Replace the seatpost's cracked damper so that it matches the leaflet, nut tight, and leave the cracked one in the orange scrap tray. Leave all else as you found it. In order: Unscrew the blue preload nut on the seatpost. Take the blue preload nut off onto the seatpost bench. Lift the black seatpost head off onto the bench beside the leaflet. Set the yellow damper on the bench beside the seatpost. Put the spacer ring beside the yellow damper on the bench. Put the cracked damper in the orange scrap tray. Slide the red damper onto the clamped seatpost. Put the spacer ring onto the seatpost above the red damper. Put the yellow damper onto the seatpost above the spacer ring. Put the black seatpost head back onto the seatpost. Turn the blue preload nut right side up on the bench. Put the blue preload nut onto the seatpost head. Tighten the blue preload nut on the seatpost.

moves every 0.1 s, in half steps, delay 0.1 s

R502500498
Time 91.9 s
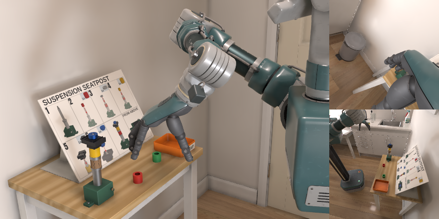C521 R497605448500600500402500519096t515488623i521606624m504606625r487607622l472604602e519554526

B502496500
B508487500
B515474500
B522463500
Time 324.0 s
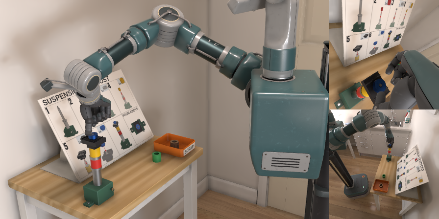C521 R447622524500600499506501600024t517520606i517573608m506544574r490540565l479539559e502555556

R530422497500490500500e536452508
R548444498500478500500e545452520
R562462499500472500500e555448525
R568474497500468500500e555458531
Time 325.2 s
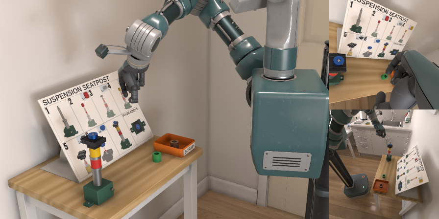C521 R474602525500600499463501593023t517520606i517573608m506544574r490540566l479539559e527535569

hold
hold
hold
hold
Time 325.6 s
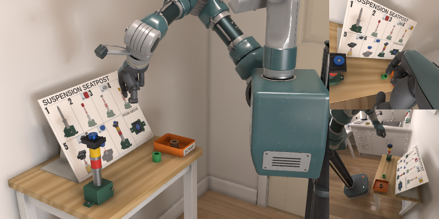C521 R474602525500600499464501593023t517520606i517573608m506544574r490540566l479539559e526535569

hold
hold
hold
hold
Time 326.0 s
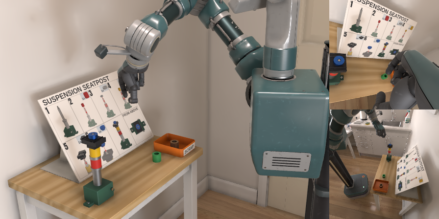C521 R474602525500600499464501593023t517520606i517573608m506544574r490540566l479539559e526535569

done
